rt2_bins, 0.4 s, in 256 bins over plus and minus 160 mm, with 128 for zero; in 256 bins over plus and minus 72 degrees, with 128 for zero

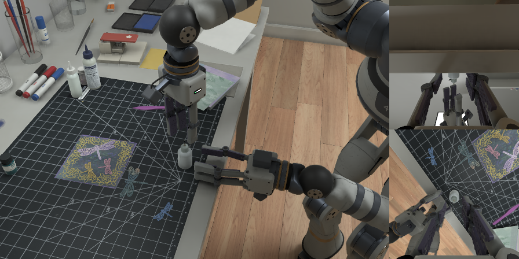R 522 -203 108, -1 1 -100, 12 -99 -1, 34. L 493 -164 29, 62 -78 0, 78 62 0, 52. Camera 856 292 648, -44 -60 -67, -81 59 0

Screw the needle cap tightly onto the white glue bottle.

0 111 102 161 127 128 128 182 103 159 136 128 128 128 145
